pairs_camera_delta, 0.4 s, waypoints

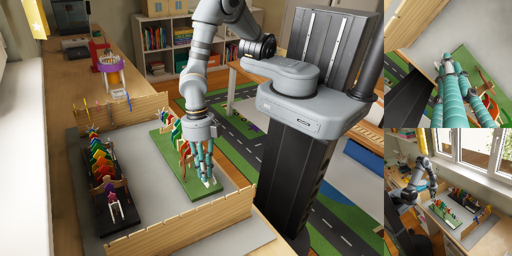R 41 150 831, 12 93 36, -90 26 -35, 20. Base. Camera 710, 0 -83 -56

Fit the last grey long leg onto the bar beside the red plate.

position x=-1 y=-102 z=-68 rotation rx=+0.1 ry=+0.1 rz=-0.1 | base forward=+0 left=+0 turn_left=+0.0
